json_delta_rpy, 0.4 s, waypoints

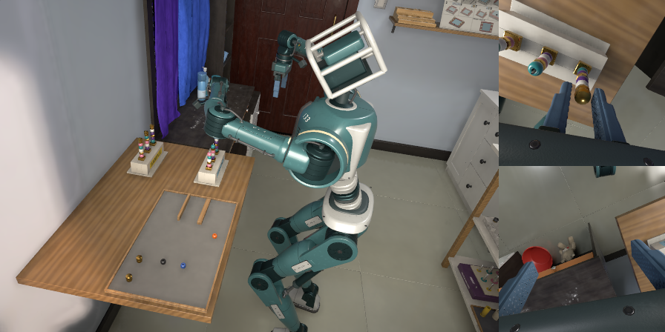R 302 -291 300, 0 0 -100, 0 100 0, 110. L 480 -52 152, 0 0 -100, 36 -93 0, 25. Base. Camera -13 1121 883, 23 -79 -57, -94 -34 10

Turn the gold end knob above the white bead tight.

{"right": {"position": {"x": -0.6, "y": 0.1, "z": -1.6}, "rotation": {"roll": -0.2, "pitch": -0.2, "yaw": 0.0}}, "left": {"position": {"x": -0.3, "y": -0.2, "z": -1.0}, "rotation": {"roll": 0.3, "pitch": 0.1, "yaw": 48.4}}, "base": {"forward": -0.3, "left": 0.0, "turn_left": 0.0}}
